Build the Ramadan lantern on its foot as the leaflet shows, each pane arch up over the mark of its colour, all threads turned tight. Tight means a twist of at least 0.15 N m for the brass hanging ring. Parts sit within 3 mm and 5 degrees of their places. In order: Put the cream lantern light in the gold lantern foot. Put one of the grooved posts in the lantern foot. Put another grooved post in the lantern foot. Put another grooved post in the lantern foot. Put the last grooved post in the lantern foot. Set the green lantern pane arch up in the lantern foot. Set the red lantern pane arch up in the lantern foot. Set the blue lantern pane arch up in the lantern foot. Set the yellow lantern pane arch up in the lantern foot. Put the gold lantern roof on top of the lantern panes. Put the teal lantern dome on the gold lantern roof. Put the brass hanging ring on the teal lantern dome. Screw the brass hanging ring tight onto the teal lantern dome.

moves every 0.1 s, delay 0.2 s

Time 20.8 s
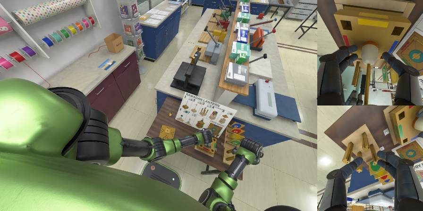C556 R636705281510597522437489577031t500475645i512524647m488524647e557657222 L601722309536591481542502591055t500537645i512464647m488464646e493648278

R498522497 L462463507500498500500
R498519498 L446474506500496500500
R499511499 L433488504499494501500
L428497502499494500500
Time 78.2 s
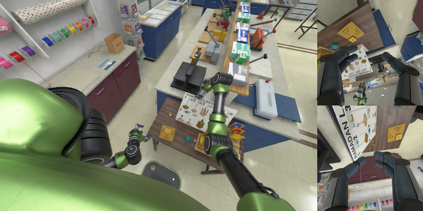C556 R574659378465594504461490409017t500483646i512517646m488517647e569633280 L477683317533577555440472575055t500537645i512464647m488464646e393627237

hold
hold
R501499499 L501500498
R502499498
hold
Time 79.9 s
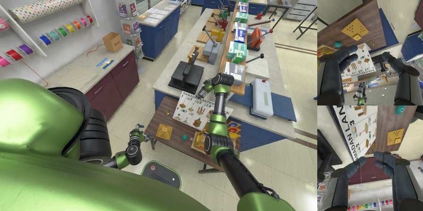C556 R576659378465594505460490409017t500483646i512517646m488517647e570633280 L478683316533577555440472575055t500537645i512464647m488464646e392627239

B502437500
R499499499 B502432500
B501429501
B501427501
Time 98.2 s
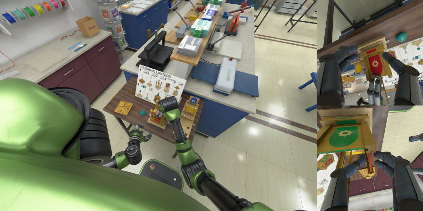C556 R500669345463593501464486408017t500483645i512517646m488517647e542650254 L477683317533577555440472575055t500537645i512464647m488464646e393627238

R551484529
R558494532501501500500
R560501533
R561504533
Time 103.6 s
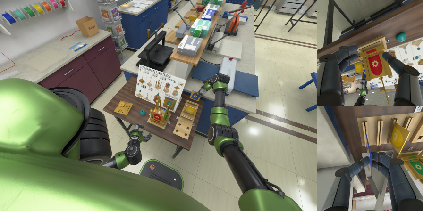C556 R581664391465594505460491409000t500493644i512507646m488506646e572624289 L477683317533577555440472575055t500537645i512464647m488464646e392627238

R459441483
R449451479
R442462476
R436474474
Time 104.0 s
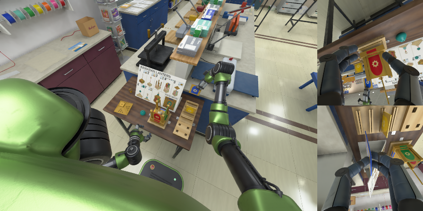C556 R573646388466594506460491409000t500493644i512507646m488506646e569624289 L477683317533577555440472575055t500537645i512464647m488464646e392627238

R433484473
R431493472
R431499472
R431506472
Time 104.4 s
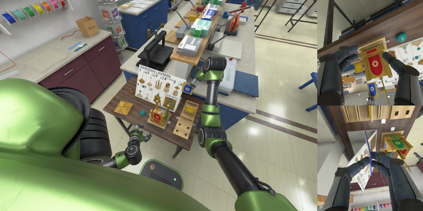C556 R553636380466594506460491409000t500493644i512507646m488506646e560627288 L477683317533577555440472575055t500537645i512464647m488464646e392627238

R432511472
R435514473
R440516475
R452514480
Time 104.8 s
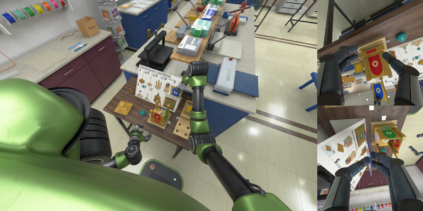C556 R528637371466594505460491409000t500493644i512507646m488506646e547634281 L477683317533577555440472575055t500537645i512464647m488464646e393627238

R465511485
R481507491
R491503495
R498500498500500501500
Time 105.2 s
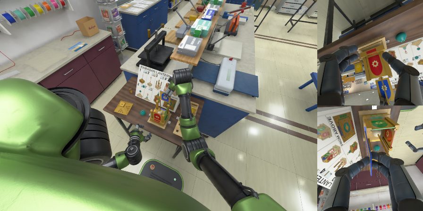C556 R514642365466594505460490409000t500493644i512507646m488506646e542636277 L477683317533577555440472575055t500537645i512464647m488464646e393627239

hold
hold
hold
hold
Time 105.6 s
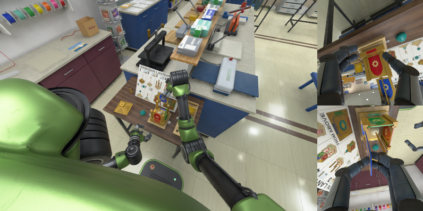C556 R511643364465594505460490409000t500493644i512507646m488506646e541637276 L477683317533577555440472575055t500537645i512464647m488464646e393627238

R500500498
R500501498
R500503498499499500500
R500504499498499500500
R500505499
R501505499
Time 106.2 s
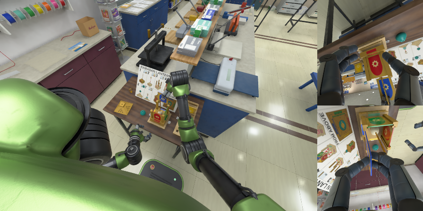C556 R511643364465593505460490409000t500493644i512507646m488506646e541637276 L477683317533577555440472575055t500537645i512464647m488464646e393627238

R501506499
R501506498
R500505498
R500505498t500522488i500480490m500479489
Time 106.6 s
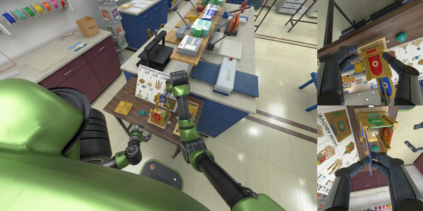C556 R511645364465594503461488409000t500493644i512507646m488506646e541637275 L477683317533577555440472575055t500537645i512464647m488464646e393627238

R500504499
R501503499
hold
hold
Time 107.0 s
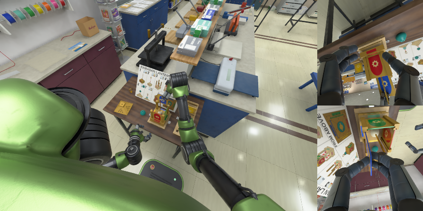C556 R511647364465594503461488409000t500492644i512506646m488506646e541637275 L477683317533577555440472575055t500537645i512464647m488464646e393627238

hold
R500506498
R500515498
R500527498
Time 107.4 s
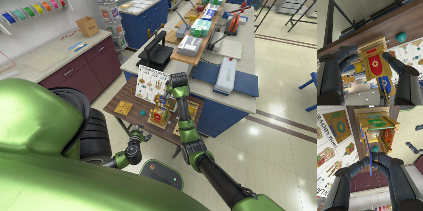C556 R511647364465594503461488409000t500492644i512506646m488506646e542638275 L477683317533577555440472575055t500537645i512464647m488464646e393627238

R500536499500500501500
R500542498
R501543498
R501537498
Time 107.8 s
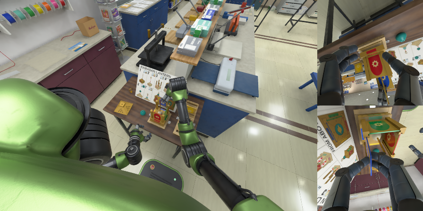C556 R511656364464593502461488409000t500492644i512506646m488506646e542640272 L477683317533577555440472575055t500537645i512464647m488464646e393627238

R501530499
R500522499
R500516499
R500509498
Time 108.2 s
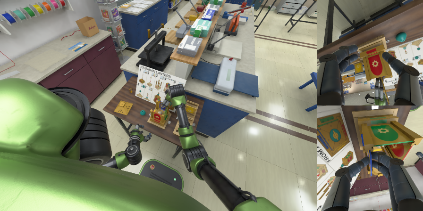C556 R511668364464593502461487409000t500492644i512506646m488506646e543642268 L477683317533577555440472575055t500537645i512464647m488464646e393627238

hold
hold
hold
Rt500516492i500485493m500484492
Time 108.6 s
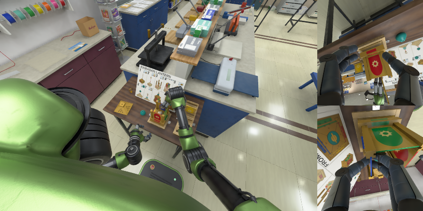C556 R511672364464593503461488409000t500492644i512506646m488506646e544643267 L477683317533577555440472575055t500537645i512464647m488464646e393627238

Rt500506498i500495498m500494498
Rt500499500i500501500m500501500
Rt500498500i500502500m500502500
Rt500497500i500503500m500503500
Rt500496500i500504500m500504500
Rt500492500i500507500m500508500
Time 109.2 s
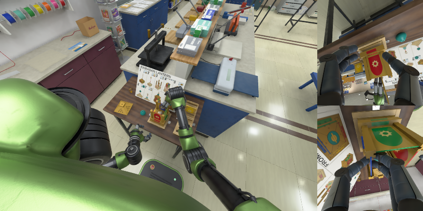C556 R511672364464593503461488409001t500490645i512508646m488508647e544643267 L477683317533577555440472575055t500537645i512464647m488464646e393627238

Rt500495501
Rt500497501
Ri500502500
R501498499t500499500
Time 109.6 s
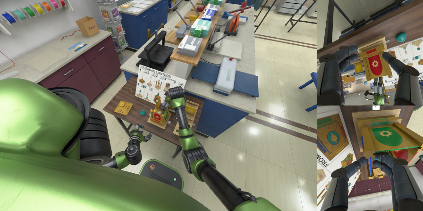C556 R511672364464593503461488409014t500484645i512514646m488514647e544643266 L477683317533577555440472575055t500537645i512464647m488464646e393627238

R501490499
R502480499
R508468499
R518462500501500501500
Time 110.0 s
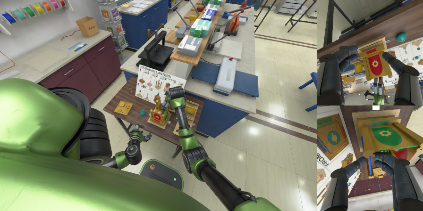C556 R511670364464593503461488409017t500482645i512516646m488516647e544643267 L477683317533577555440472575055t500537645i512464647m488464646e393627238

R535467501502500502500
R552480501502500503500
R563495501502500504500
R567506501502500504500
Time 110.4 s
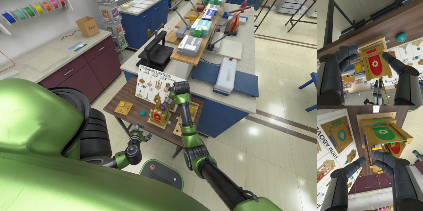C556 R518660365463593504461488409017t500482645i512516646m488516647e545642269 L477683317533577555440472575055t500537645i512464647m488464646e393627238

R567514502503500504500
R566518502503501504500
R565523502503501504500
R564526501503501503500
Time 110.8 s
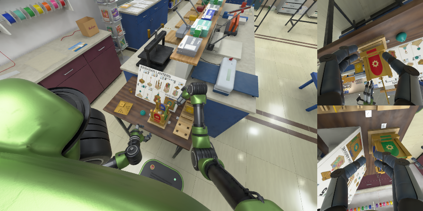C556 R541662366458591507462489408017t500482645i512516646m488516647e556644267 L477683317533577555440472575055t500537645i512464647m488464646e392627238

R560528501503500503500
R554528501503500503500
R541524500
R529519500
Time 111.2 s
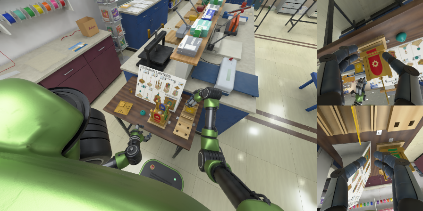C556 R558670367455589509462490408017t500482645i512516646m488516647e562645265 L477683317533577555440472575055t500537645i512464647m488464646e392627238

R516511499501500501500
R507506499
hold
hold
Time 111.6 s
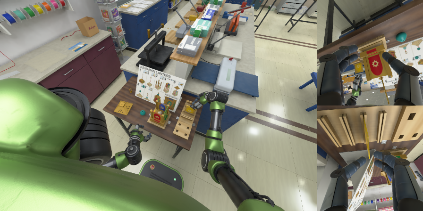C556 R567676367453588510462490408017t500482645i512516646m488516647e566645264 L477683317533577555440472575055t500537645i512464647m488464646e392627238

hold
R500505498
R499511498
R499519498
R499523498500501500500
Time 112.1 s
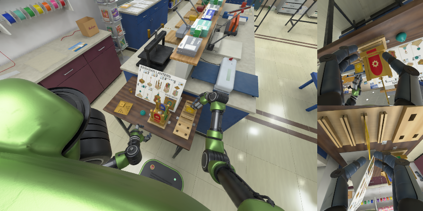C556 R568677367453588511462491408017t500482645i512516646m488516647e566645263 L477683317533577555440472575055t500537645i512464647m488464646e392627238

R500522499
R500518498
R501510499
hold
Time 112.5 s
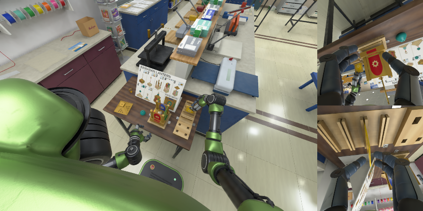C556 R568684367453588511461490408017t500482645i512516646m488516647e566646262 L477683317533577555440472575055t500537645i512464647m488464646e392627238

hold
R500500499
hold
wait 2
Rt500504500i500496500m500495500
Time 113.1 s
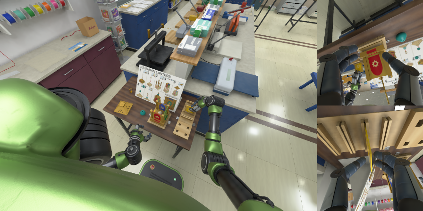C556 R568686367453588511461491408017t500482645i512516646m488516647e566646261 L477683317533577555440472575055t500537645i512464647m488464646e392627238

hold
Rt500505500i500496500m500494500
Rt500505500i500495500m500494500
Rt500505500m500494500
Rt500505500i500495500m500494500
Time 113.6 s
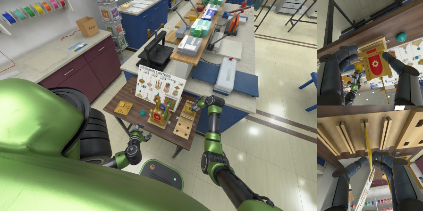C556 R568686367453588511461491408008t500487645i512512646m488511647e566646261 L477683317533577555440472575055t500537645i512464647m488464646e392627238

Rt500505500i500495500
Rt500499500i500495500m500499499
Rt500509496i500494497m500491496
Rt500519489i500487492m500483491
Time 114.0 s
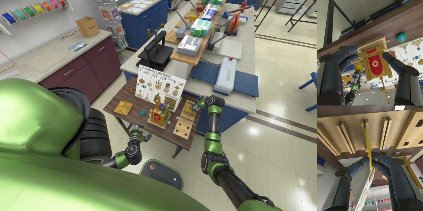C556 R568686367453588511461491408000t500490646i512508647m488507648e566646261 L477683317533577555440472575055t500537645i512464647m488464646e392627238

R500497499t500527483i500482489m500478488
R500488499t500525484
R500477499t500524486
R500464499
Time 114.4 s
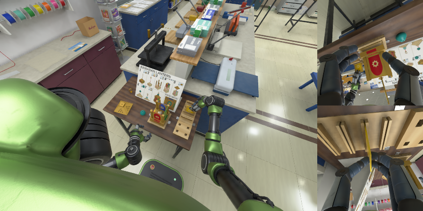C556 R568686367453588511461491408000t500492644i512506646m488506647e566646261 L477683317533577555440472575055t500537645i512464647m488464646e392627238

R500453499
R500444499
R500441499
R500449498
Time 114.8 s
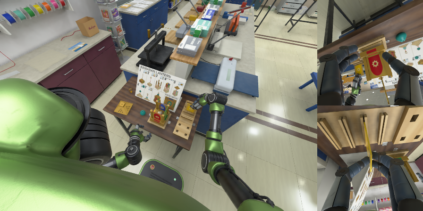C556 R567675367453588511461491408000t500493644i512506646m488506647e566645264 L477683317533577555440472575055t500537645i512464647m488464646e392627238

R500460498
R500477498
hold
hold
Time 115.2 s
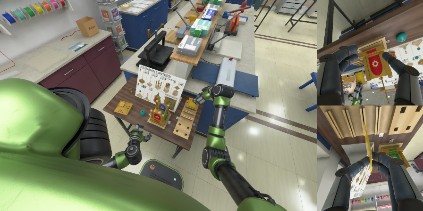C556 R567660367453588511461491408000t500493644i512506646m488506647e567643267 L477683317533577555440472575055t500537645i512464647m488464646e392627238

hold
hold
R500497499 L500497499
R500491499e500492500 L500491499e500492500
R500482499e500483500 L500483499e500483500
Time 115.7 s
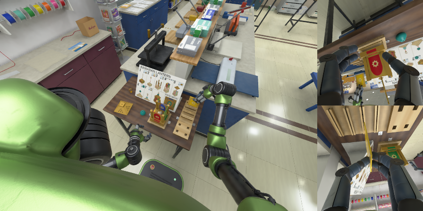C556 R567657367453588511461491408000t500493644i512506646m488506647e567642268 L477683317533577555440472575055t500537645i512464647m488464646e392627238

R501473499e500475501 L500474498e500475500
R501466498e501471502 L500467498e500472500
R501467498e500471502 L500467498e500472499
R500468499e500472501 L501469499e500473499
